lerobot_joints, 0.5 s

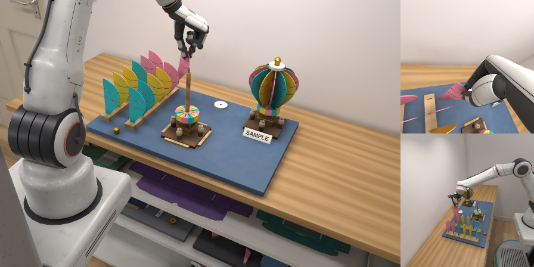R joints -1 28 86 -49 54 56, 758 -56 1075, 0 6 -100, 67 -74 -5, 0, tips 21 58 176, 23 76 178, 9 64 89, -14 60 80, -31 59 72. Torso joints 589. Base. Camera -405 -441 1613, 78 21 -59, 30 -95 5
{"j1.pos": -1.3, "j2.pos": 27.9, "j3.pos": 86.1, "j4.pos": -48.6, "j5.pos": 53.5, "j6.pos": 56.1, "grip.pos": 0, "thumb_x.pos": 21.1, "thumb_y.pos": 58.0, "thumb_z.pos": 176.4, "index_x.pos": 23.4, "index_y.pos": 76.0, "index_z.pos": 178.4, "middle_x.pos": 9.2, "middle_y.pos": 64.0, "middle_z.pos": 89.0, "ring_x.pos": -14.5, "ring_y.pos": 60.3, "ring_z.pos": 80.0, "little_x.pos": -31.2, "little_y.pos": 59.5, "little_z.pos": 72.3, "t1.pos": 588.9, "forward.pos": 0.0, "left.pos": 0.0, "turn_left.pos": 0.0}

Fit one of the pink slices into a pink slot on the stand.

{"j1.pos": -4.9, "j2.pos": 30.5, "j3.pos": 80.0, "j4.pos": -62.8, "j5.pos": 86.4, "j6.pos": 77.6, "grip.pos": 0, "thumb_x.pos": 22.3, "thumb_y.pos": 66.5, "thumb_z.pos": 173.8, "index_x.pos": 25.1, "index_y.pos": 65.3, "index_z.pos": 174.6, "middle_x.pos": 9.2, "middle_y.pos": 63.9, "middle_z.pos": 88.7, "ring_x.pos": -14.7, "ring_y.pos": 59.9, "ring_z.pos": 80.5, "little_x.pos": -30.6, "little_y.pos": 59.5, "little_z.pos": 72.1, "t1.pos": 588.9, "forward.pos": -0.1, "left.pos": -0.2, "turn_left.pos": 0.0}
